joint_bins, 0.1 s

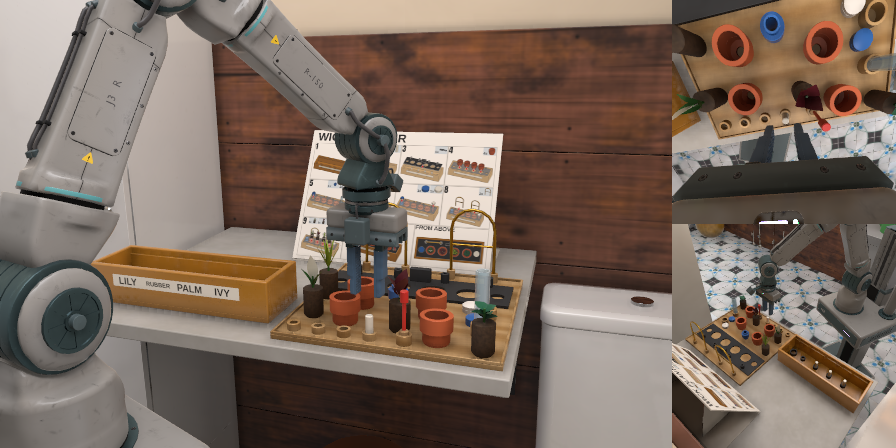R joints -8 22 -20 112 9 48 -33, 508 -71 92, 0 -1 -100, 27 -96 0, 28. Torso joints 492. Camera -190 -641 427, 72 65 -25, 67 -75 -2

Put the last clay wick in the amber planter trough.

129 130 129 129 129 125 127 64 128
